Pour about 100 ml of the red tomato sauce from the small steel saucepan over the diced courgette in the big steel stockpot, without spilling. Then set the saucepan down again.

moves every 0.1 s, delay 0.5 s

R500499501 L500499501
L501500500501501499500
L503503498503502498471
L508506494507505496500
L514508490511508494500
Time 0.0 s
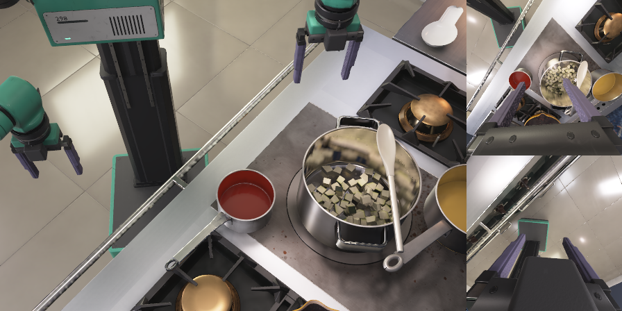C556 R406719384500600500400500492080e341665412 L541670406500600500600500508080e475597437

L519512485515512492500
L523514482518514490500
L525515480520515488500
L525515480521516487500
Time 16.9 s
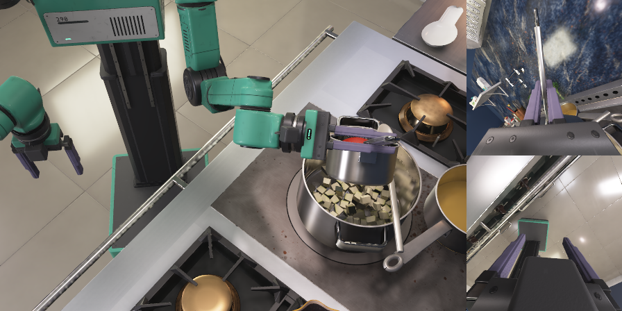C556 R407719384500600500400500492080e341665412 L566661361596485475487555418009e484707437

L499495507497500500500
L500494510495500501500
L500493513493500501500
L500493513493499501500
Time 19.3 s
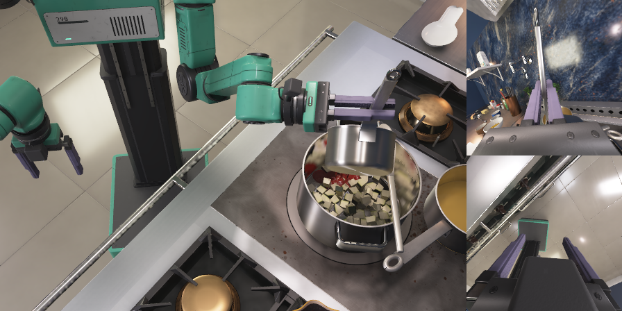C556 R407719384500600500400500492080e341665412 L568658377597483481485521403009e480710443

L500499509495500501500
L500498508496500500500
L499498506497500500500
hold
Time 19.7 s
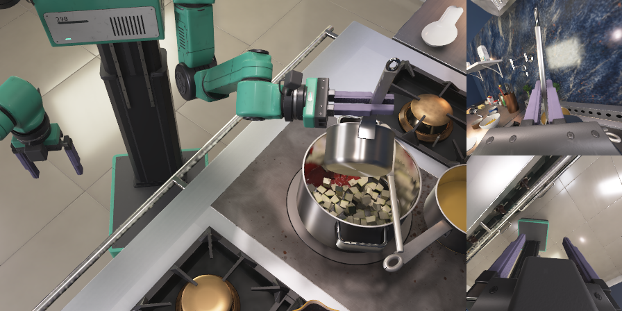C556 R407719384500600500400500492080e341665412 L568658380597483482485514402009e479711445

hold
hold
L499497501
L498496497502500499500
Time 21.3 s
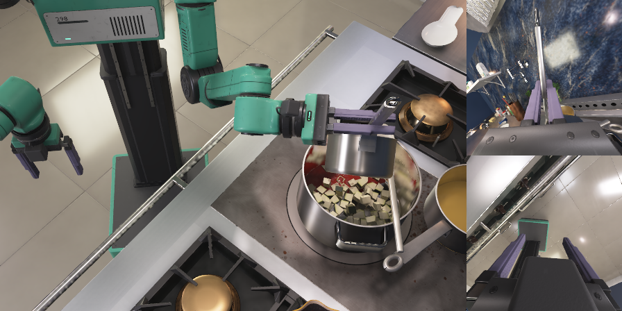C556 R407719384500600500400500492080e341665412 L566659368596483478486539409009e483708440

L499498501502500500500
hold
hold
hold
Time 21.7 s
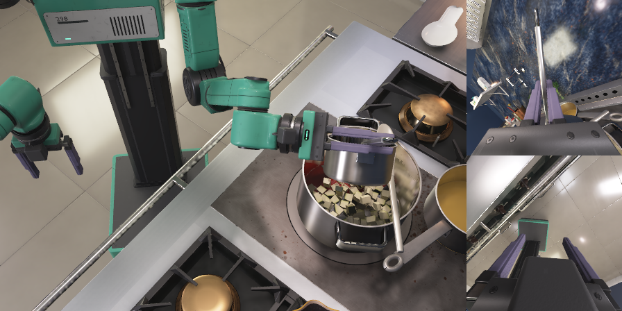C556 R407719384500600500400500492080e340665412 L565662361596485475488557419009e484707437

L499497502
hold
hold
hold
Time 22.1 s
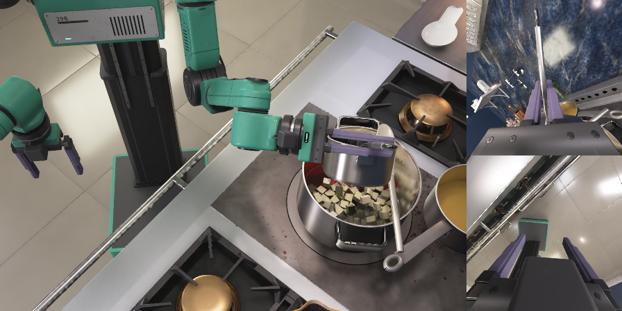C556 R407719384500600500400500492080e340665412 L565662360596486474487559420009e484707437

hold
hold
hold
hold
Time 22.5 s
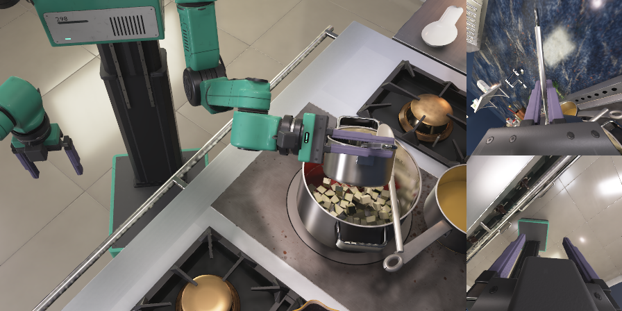C556 R407719384500600500400500492080e340665412 L565662360596486474487559420009e484707437

hold
hold
hold
hold
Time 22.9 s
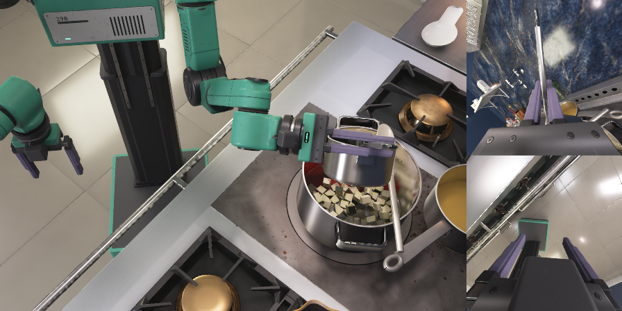C556 R407719384500600500400500492080e340665412 L565662360596486474487559420009e484707437

hold
hold
hold
hold
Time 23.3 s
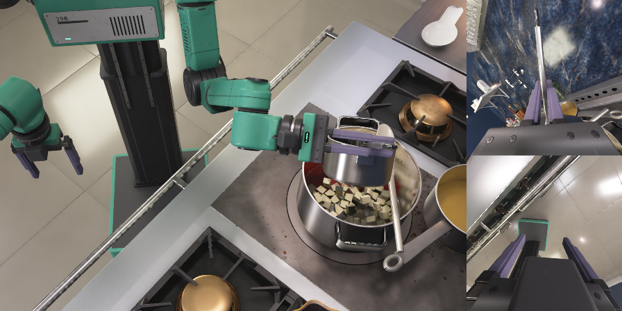C556 R407719384500600500400500492080e341665412 L565662360596486474487559420009e484707437

hold
hold
hold
L495497500503500499500
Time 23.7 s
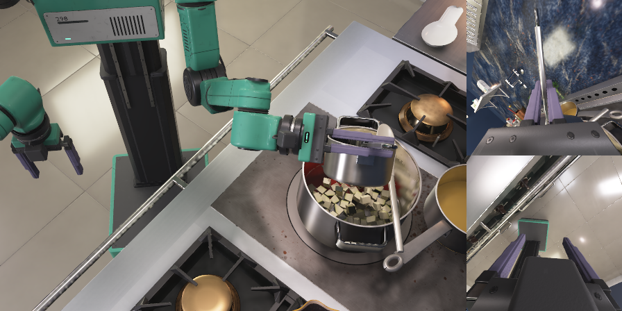C556 R407719384500600500400500492080e340665412 L565662360596486474487559420009e484707437

L490496499504500499500
L483495497505500499500
L476494495507500499500
L467493493510501498500
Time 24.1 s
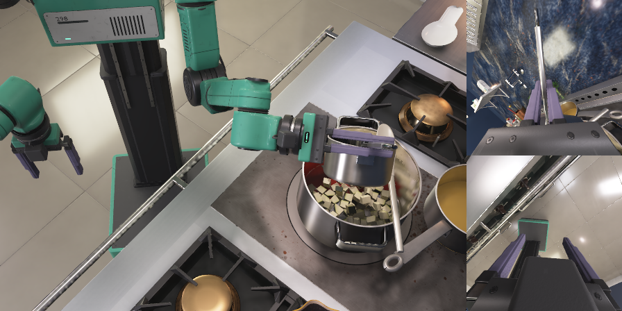C556 R407719384500600500400500492080e340665412 L565662360596486474487559420009e484707437

L462494492512502497500
L459496491513503497500
L458497491513504497500e489501501
L458499491513505497500
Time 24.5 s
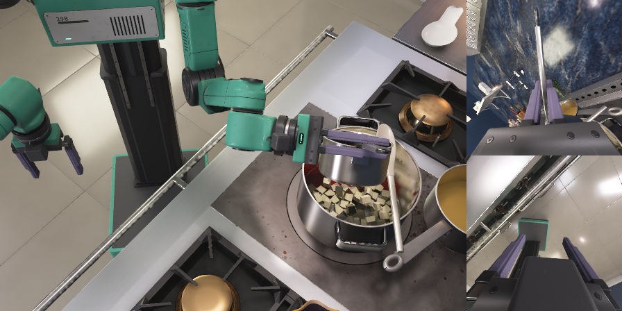C556 R407719384500600500400500492080e341665412 L561662359596487474487563423009e483707436

L459501491513506496500
L460503493513507496500
L461506494513508496500e498504509
L461509495513509496500e506506510
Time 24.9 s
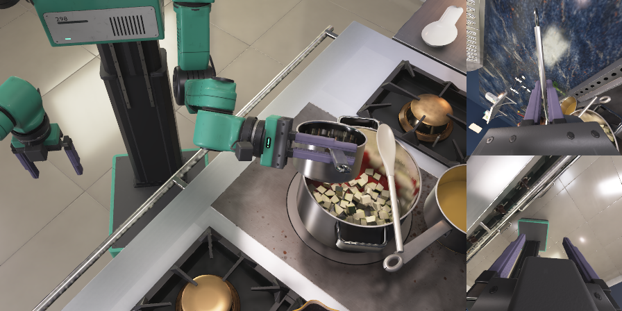C556 R407719384500600500400500492080e341665412 L546660355595489470488575435009e476706436

L463513496513509495500e504506512
L464517497512510495500e500507516
L465520499512511495500
L467525501511511495500
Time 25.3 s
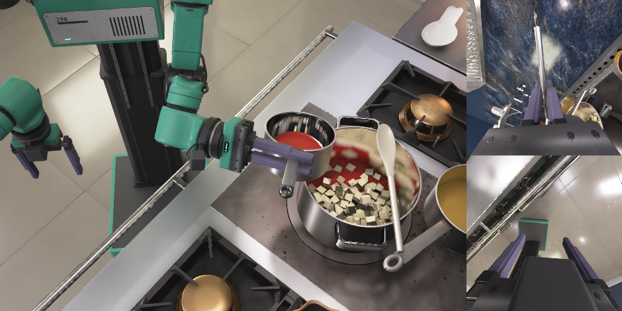C556 R407719384500600500400500492080e341665412 L529661351591491460487586451009e471707438

L470529502509511495500
L474534503507510496500
L477538503506509497500e502505526
L482541503504508498500e502504525
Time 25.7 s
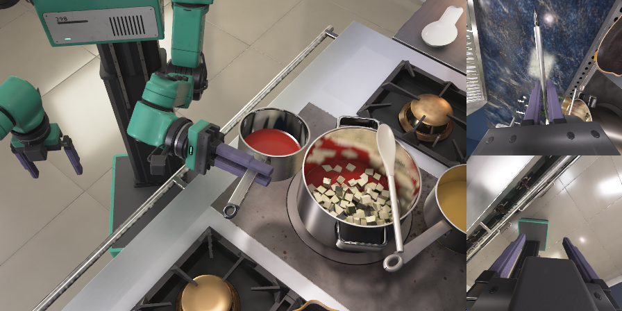C556 R407719384500600500400500492080e341665412 L512667349585494447487594467009e472710444

L486543504503507499500
L490545504502505499500
L493545504502503499500
L495545503
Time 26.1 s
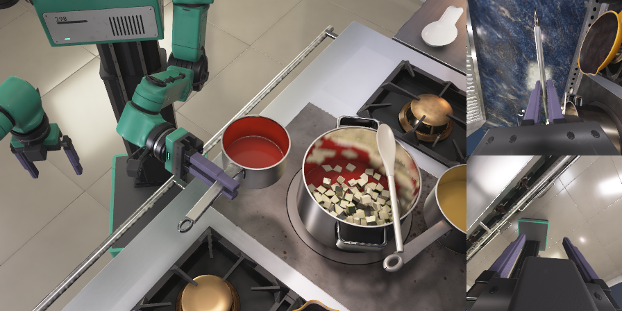C556 R406719384500600500400500492080e341665412 L499680349575495434488597480009e473713455

L497545502503501499500
L499540502
L500534502
L500526502
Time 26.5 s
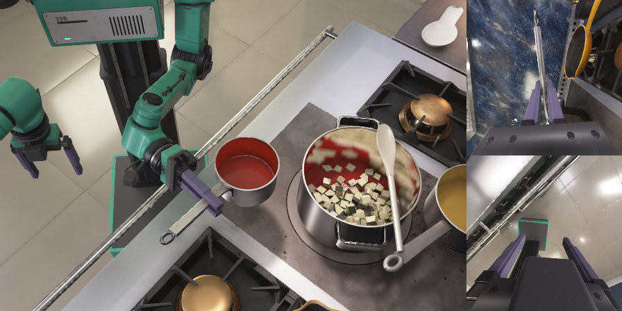C556 R406719384500600500400500492080e341665412 L493699350567496426487598483010e475715465

L500519502
L500512501
L500505501
hold
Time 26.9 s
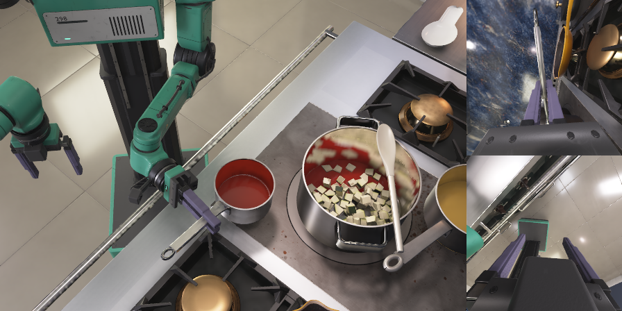C556 R406719384500600500400500492080e341665412 L492718350565496425486598483010e477715466

L500499502
L500499502
hold
L500499501500500499540
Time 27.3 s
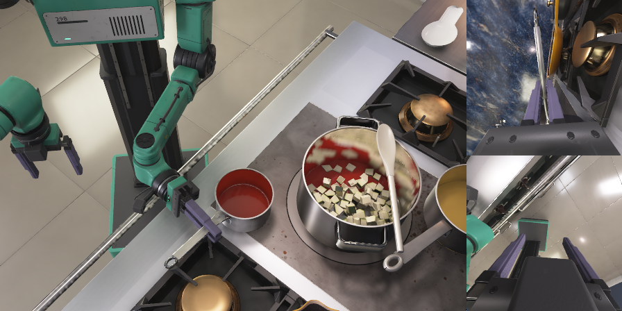C556 R406719384500600500400500492080e341665412 L492728350566497425486598484010e477715465

L500499501500500499540
L500500501500500500536
hold
L500500502
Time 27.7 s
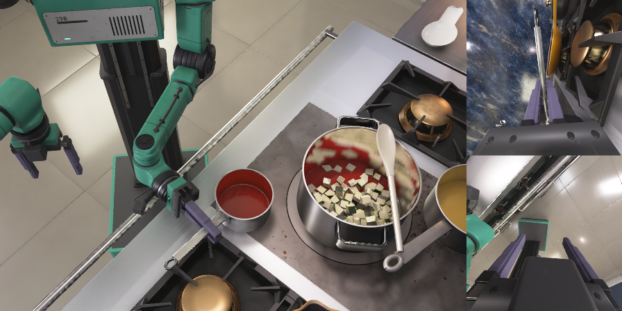C556 R406719384500600500400500492080e341665412 L492729350566497425487598484009e477715465

L497500505
L492500509
L485499516e498500508
L478498523
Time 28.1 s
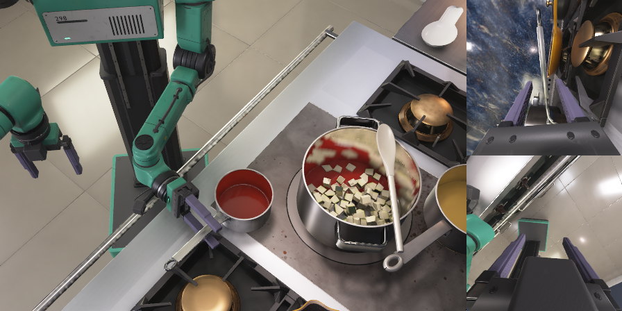C556 R406719384500600500400500492080e341665412 L491728350566496425487598484049e477715464

L473493528
L471487530
L475481526
L481477520
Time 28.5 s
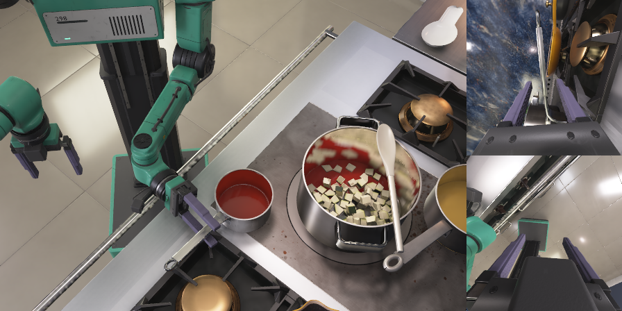C556 R406719384500600500400500492080e341665412 L490729352566497425487598484051e476715466

L489480512
L495486507
L498493504
hold
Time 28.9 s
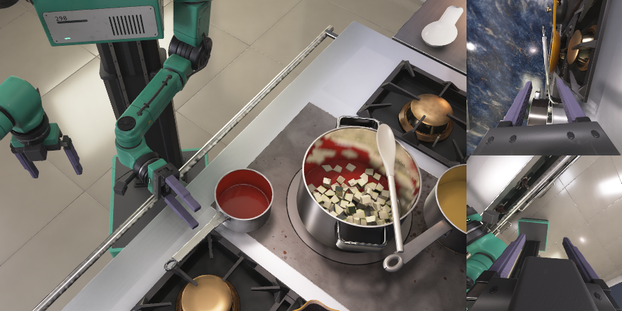C556 R406719384500600500400500492080e341665412 L479726363565497424487598485051e473714474

hold
hold
hold
L502500501
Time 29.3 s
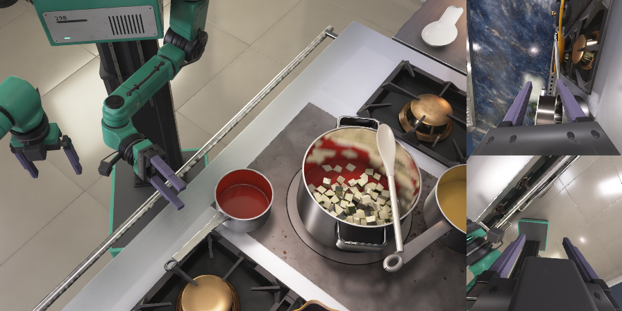C556 R406719384500600500400500492080e341665412 L473719369565497424487598484051e471713479

L503501500
hold
hold
hold
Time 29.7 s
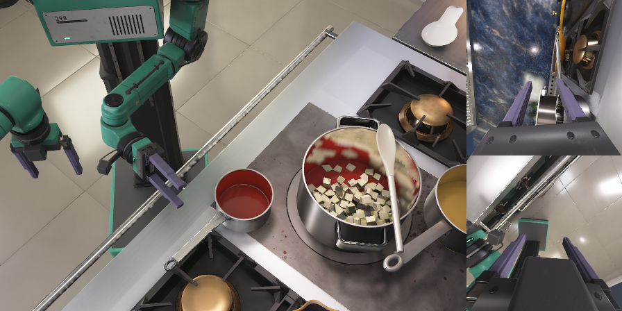C556 R406719384500600500400500492080e341665412 L473718369566496425487598484051e471713479

hold
hold
hold
hold
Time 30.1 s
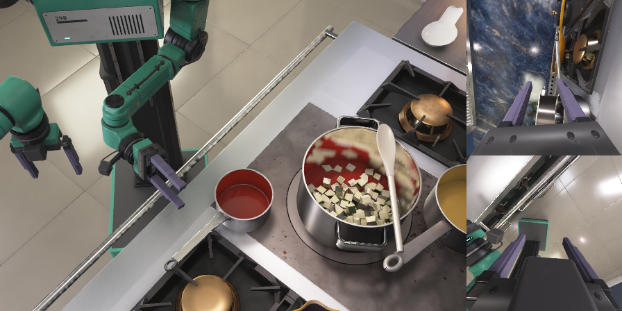C556 R406719384500600500400500492080e341665412 L473718369566496425487598484051e471713479

hold
hold
hold
hold
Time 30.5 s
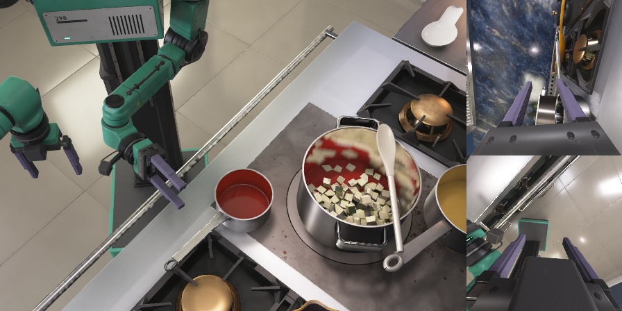C556 R406719384500600500400500492080e341665412 L473718369566496425487598484051e471713479

hold
hold
hold
hold
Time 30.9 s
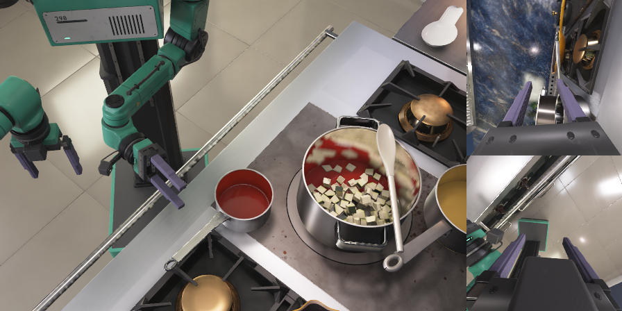C556 R406719384500600500400500492080e341665412 L473718369566496425487598484051e471713479

hold
hold
hold
hold
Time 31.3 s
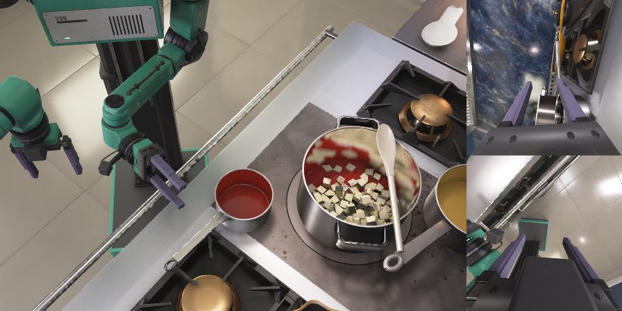C556 R406719384500600500400500492080e341665412 L473718369566496425487598484051e471713479

hold
hold
hold
hold
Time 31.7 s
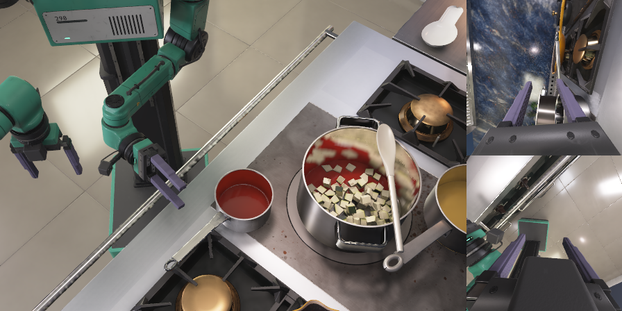C556 R406719384500600500400500492080e341665412 L473718369566496425487598484051e471713479

done
